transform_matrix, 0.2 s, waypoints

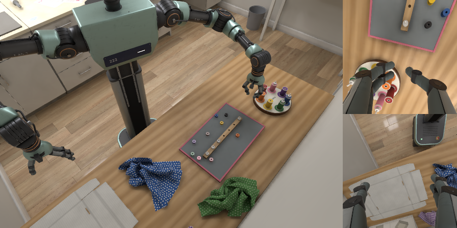R 415 -456 271, 0 0 -100, 0 100 0, 126, tips 0 -75 146, 12 74 147, -12 74 147. L 415 572 137, 7 4 -100, -86 -50 -8, 23, tips 0 21 146, 12 -19 147, -12 -19 147. Base. Camera 964 -183 1056, -55 25 -80, 45 89 -3
right matrix: -1.000 0.000 -0.003 0.415 0.000 1.000 0.002 -0.456 0.003 0.002 -1.000 0.271; gripper: 0.126; thumb: 0.000 -0.075 0.146; index: 0.012 0.074 0.147; middle: -0.012 0.074 0.147
left matrix: 0.501 -0.863 0.069 0.415 -0.865 -0.499 0.042 0.572 -0.002 -0.080 -0.997 0.137; gripper: 0.023; thumb: 0.000 0.021 0.146; index: 0.012 -0.019 0.147; middle: -0.012 -0.019 0.147
base: 0.000 0.000 0.000

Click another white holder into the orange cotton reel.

right matrix: -1.000 0.000 -0.001 0.415 0.000 1.000 0.001 -0.456 0.001 0.001 -1.000 0.271
left matrix: 0.501 -0.863 0.063 0.419 -0.865 -0.500 0.038 0.560 -0.001 -0.074 -0.997 0.134; thumb: 0.000 0.021 0.145; index: 0.012 -0.018 0.147; middle: -0.012 -0.018 0.147
base: 0.001 0.000 0.000
